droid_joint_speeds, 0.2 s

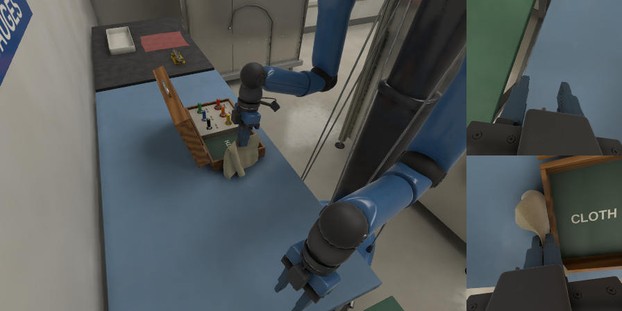R joints -4 -14 127 3 -104 11, 375 -184 110, 17 6 -98, -10 -99 -8, 6. L joints 8 3 105 1 -88 -3, 522 274 92, 34 3 -94, 8 -100 0, 42. Torso joints 754. Base. Camera 716 393 691, -34 -64 -69, -88 48 -1

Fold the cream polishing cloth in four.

[0.79, -0.08, -0.13, 0.23, 0.13, -0.74, 0.97, 0.00, 0.00, 0.00, 0.00, 0.00, 0.00, 0.56, 0.000, 0.000, 0.000, 0.00]
